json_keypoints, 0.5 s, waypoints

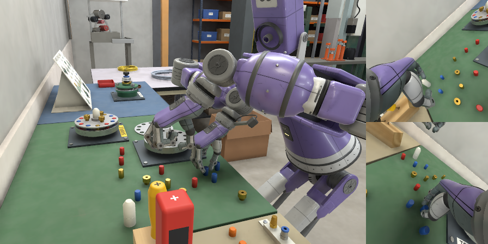R 412 122 27, 0 0 -100, 100 0 0, 10, tips 15 32 124, 24 58 126, 6 57 126, -10 40 66. L 555 242 153, 0 0 -100, -98 19 0, 20, tips 17 -22 107, 17 -71 108, 6 -44 74, -10 -40 66. Base. Camera 702 799 436, -28 -90 -34, -96 29 2
{"right": {"points": [412.2, 122.5, 146.7, 397.1, 122.2, 26.7, 427.3, 122.4, 26.7], "thumb": [15.5, 32.2, 124.4], "index": [23.7, 58.0, 125.6], "middle": [6.0, 56.7, 125.6], "ring": [-10.0, 40.2, 65.9]}, "left": {"points": [554.4, 242.3, 273.1, 535.3, 246.1, 153.0, 574.6, 238.3, 153.2], "thumb": [17.2, -22.3, 106.6], "index": [16.8, -71.1, 107.8], "middle": [6.0, -43.5, 74.4], "ring": [-9.9, -40.1, 65.9]}, "base": [0.0, 0.0, 0.000]}

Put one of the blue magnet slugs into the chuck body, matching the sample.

{"right": {"points": [412.2, 122.5, 151.3, 402.2, 122.3, 31.3, 422.2, 122.4, 31.3], "thumb": [16.4, 41.5, 121.5], "index": [22.6, 53.8, 123.6], "middle": [6.0, 53.3, 123.7], "ring": [-10.0, 40.2, 62.9]}, "left": {"points": [554.4, 242.3, 273.1, 535.2, 246.1, 153.0, 574.8, 238.3, 153.2], "thumb": [16.8, -22.7, 106.4], "index": [17.5, -71.6, 107.7], "middle": [5.7, -43.6, 73.9], "ring": [-9.9, -40.1, 65.5]}, "base": [0.0, -0.1, 0.000]}
